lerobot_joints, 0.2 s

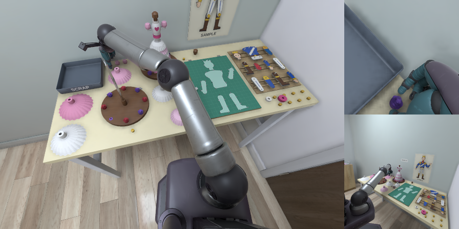R joints -31 66 39 31 -41 52 19, 637 525 22, -6 8 -99, 82 57 0, 17, tips 15 24 124, 15 68 126, 6 44 75, -10 40 66, -21 39 59. Torso joints 437. Base. Camera 10 158 546, 52 1 -86, 3 -100 0
{"j1.pos": -30.5, "j2.pos": 66.0, "j3.pos": 39.3, "j4.pos": 31.2, "j5.pos": -41.1, "j6.pos": 51.7, "j7.pos": 19.0, "grip.pos": 17, "thumb_x.pos": 15.1, "thumb_y.pos": 24.5, "thumb_z.pos": 124.3, "index_x.pos": 15.4, "index_y.pos": 68.4, "index_z.pos": 125.7, "middle_x.pos": 6.3, "middle_y.pos": 43.9, "middle_z.pos": 74.5, "ring_x.pos": -9.7, "ring_y.pos": 39.8, "ring_z.pos": 65.7, "little_x.pos": -20.9, "little_y.pos": 39.4, "little_z.pos": 59.2, "t1.pos": 436.5, "forward.pos": 0.0, "left.pos": 0.0, "turn_left.pos": 0.0}

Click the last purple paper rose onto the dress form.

{"j1.pos": -30.4, "j2.pos": 66.1, "j3.pos": 39.1, "j4.pos": 31.8, "j5.pos": -41.1, "j6.pos": 51.0, "j7.pos": 19.3, "grip.pos": 11, "thumb_x.pos": 15.1, "thumb_y.pos": 28.5, "thumb_z.pos": 124.3, "index_x.pos": 15.4, "index_y.pos": 62.4, "index_z.pos": 125.7, "middle_x.pos": 6.3, "middle_y.pos": 43.9, "middle_z.pos": 74.7, "ring_x.pos": -9.7, "ring_y.pos": 40.0, "ring_z.pos": 65.5, "little_x.pos": -20.6, "little_y.pos": 39.4, "little_z.pos": 59.3, "t1.pos": 436.5, "forward.pos": 0.0, "left.pos": 0.1, "turn_left.pos": 0.0}
